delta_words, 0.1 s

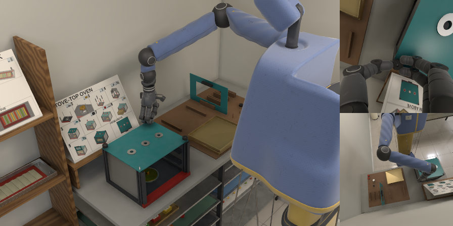R -125 1218 1850, 0 100 0, -40 0 -92, 13, tips 0 -19 157, 15 17 160, -15 17 160. Base. Camera 1440, -1 54 84, 100 2 0

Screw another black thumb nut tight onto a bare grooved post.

R right 1 up 2 near 2 cw 25 close 13t500513493i500487493m500487493 B500500500
